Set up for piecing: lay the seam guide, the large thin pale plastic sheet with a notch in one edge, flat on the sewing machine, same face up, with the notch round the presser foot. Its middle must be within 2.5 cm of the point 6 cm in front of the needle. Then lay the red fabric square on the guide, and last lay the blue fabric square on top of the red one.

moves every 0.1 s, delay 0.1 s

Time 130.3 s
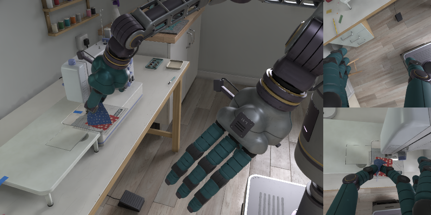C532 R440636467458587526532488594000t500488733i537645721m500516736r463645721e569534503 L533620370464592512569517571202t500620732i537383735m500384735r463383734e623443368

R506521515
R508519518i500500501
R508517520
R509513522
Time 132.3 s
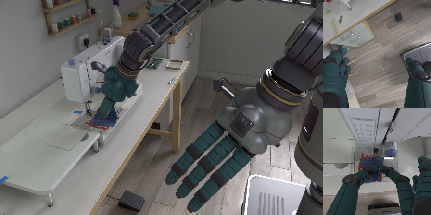C532 R445651483457587526532488594000t500488733i537645721m500516736r463645721e569535519 L533620370464592512569517571202t500620732i537383735m500384735r463383734e623443368

hold
hold
hold
hold
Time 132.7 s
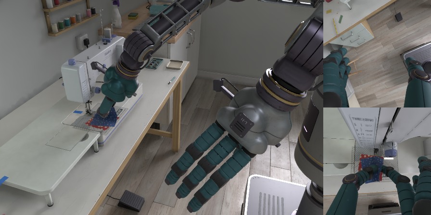C532 R445651483457587526532488594000t500488733i537645721m500516736r463645721e569535519 L533620370464592512569517571202t500620732i537383735m500384735r463383734e623443368

hold
hold
R499496494
R496493486
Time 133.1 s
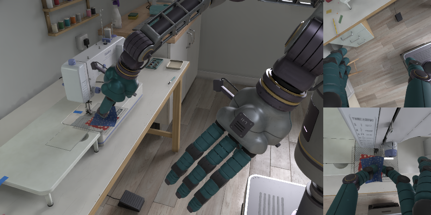C532 R445651483457587526532488594000t500488733i537645721m500516736r463645721e569535519 L533620370464592512569517571202t500620732i537383735m500384735r463383734e623443368

R493487477
R492483473501502502500
R491478472502505505500
R491475472503507508500
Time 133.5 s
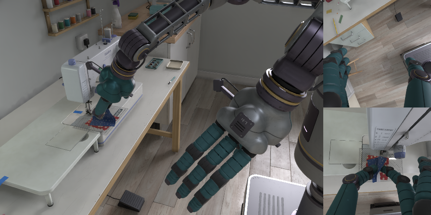C532 R442647475458587526533488594000t500489733i537645721m500516736r463645721e568537510 L533620370464592512569518571202t500620732i537383735m500384735r463383734e623443368

R492472475504508509500
R493472479504507509500
R494475486504505507500
R496482492
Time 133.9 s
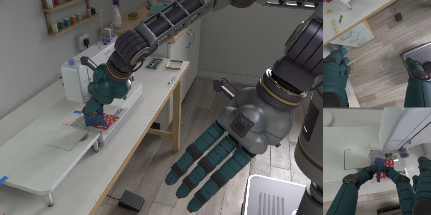C532 R438637465452581535544488589000t500489733i537645721m500516736r463645721e569536496 L533620370464592512569517571202t500620732i537383735m500384735r463383734e623443368

R499495498
R501506503500500501500
R504516506
R505520509
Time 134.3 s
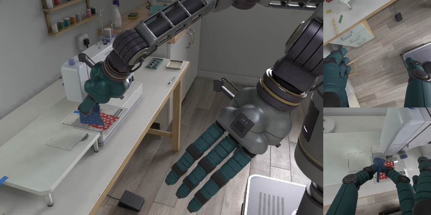C532 R437635463451579537546487588000t500489733i537645721m500516736r463645721e569536491 L533620370464592512569517571202t500620732i537383735m500384735r463383734e623443368

R507522512
R508521515
R509517517e498508517
R510515519
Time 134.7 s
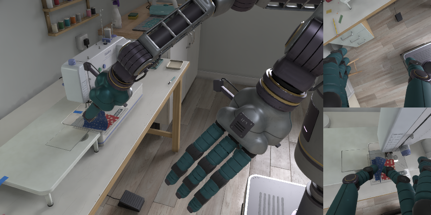C532 R439644467450578538546487588000t500489733i537645721m500516736r463645721e568538496 L533620370464592512569517571202t500620732i537383735m500384735r463383734e623443368

R511513521
R510510520
R509505517
R507501513
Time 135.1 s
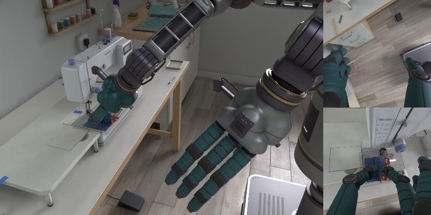C532 R442650475450578537546488588000t500489733i537645721m500516736r463645721e568538505 L533620370464592512569517571202t500620732i537383735m500384735r463383734e623443368

R505499507
hold
hold
hold
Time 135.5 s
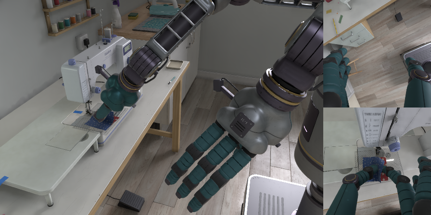C532 R444651478450578537546488588000t500489733i537645721m500516736r463645721e568536508 L533620370464592512569517571202t500620732i537383735m500384735r463383734e623443368

hold
hold
hold
hold
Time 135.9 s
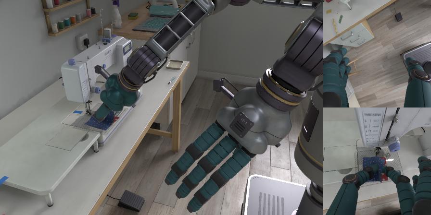C532 R444651478450578537546488588000t500489733i537645721m500516736r463645721e568537508 L533620370464592512569517571202t500620732i537383735m500384735r463383734e623443368

hold
hold
hold
hold
